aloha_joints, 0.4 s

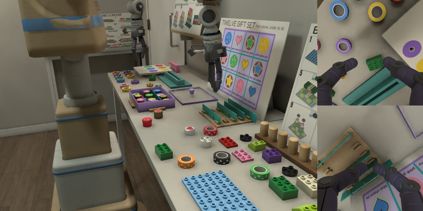R joints 90 26 -104 83 -72 -4 100, 458 -230 90, 11 0 -99, 67 74 8, 8, tips 0 -13 146, 0 12 146. L joints 105 53 -118 125 -72 -2 29, 308 328 121, 0 0 -100, 66 75 0, 38, tips 0 27 146, 0 -27 147. Torso joints 589. Base. Camera 34 -1100 363, 23 92 -33, 96 -26 -5
[1.841, 0.917, -2.058, 2.186, -1.251, -0.033, 0.506, 0.30, 0.000, 0.027, 0.146, 0.000, -0.027, 0.147, 1.570, 0.447, -1.814, 1.449, -1.260, -0.074, 1.748, 0.06, 0.000, -0.013, 0.146, 0.000, 0.012, 0.146, 0.589, 0.000, 0.000, 0.000]

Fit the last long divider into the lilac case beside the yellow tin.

[1.841, 0.917, -2.058, 2.187, -1.252, -0.033, 0.506, 0.30, 0.000, 0.027, 0.146, 0.000, -0.027, 0.147, 1.511, 0.479, -1.715, 1.157, -1.266, -0.081, 2.121, 0.06, 0.000, -0.012, 0.146, 0.000, 0.011, 0.146, 0.589, 0.000, 0.000, 0.000]
